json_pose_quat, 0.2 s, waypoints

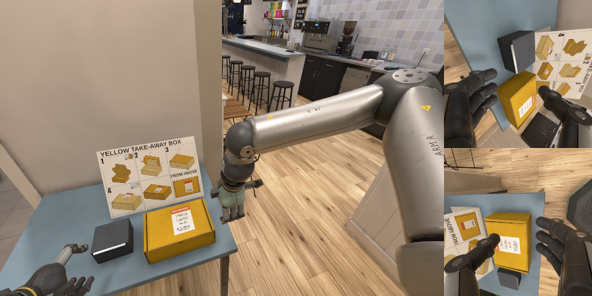R 515 -188 231, 30 0 -95, -95 1 -30, 54, tips 0 -37 145, 23 35 146, 0 35 147, -23 35 147. L 500 233 187, 70 -23 -68, 65 -21 73, 62, tips 0 40 145, 23 -39 147, 0 -39 147, -23 -39 147. Base. Camera 133 -30 734, 78 -29 -56, -35 -94 0
{"right": {"position": [0.515, -0.188, 0.231], "rotation": [0.108, -0.695, 0.703, -0.107], "gripper": 0.054, "thumb": [0.000, -0.037, 0.145], "index": [0.023, 0.035, 0.146], "middle": [0.000, 0.035, 0.147], "ring": [-0.023, 0.035, 0.147]}, "left": {"position": [0.500, 0.233, 0.187], "rotation": [0.324, 0.742, 0.538, 0.235], "gripper": 0.062, "thumb": [0.000, 0.040, 0.145], "index": [0.023, -0.039, 0.147], "middle": [0.000, -0.039, 0.147], "ring": [-0.023, -0.039, 0.147]}, "base": [0.000, 0.000, 0.000]}

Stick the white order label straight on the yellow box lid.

{"right": {"position": [0.516, -0.188, 0.229], "rotation": [0.107, -0.695, 0.703, -0.106]}, "left": {"position": [0.501, 0.243, 0.189], "rotation": [0.319, 0.750, 0.533, 0.227], "gripper": 0.070, "thumb": [0.000, 0.044, 0.145], "index": [0.023, -0.043, 0.147], "middle": [0.000, -0.043, 0.147], "ring": [-0.023, -0.043, 0.147]}}
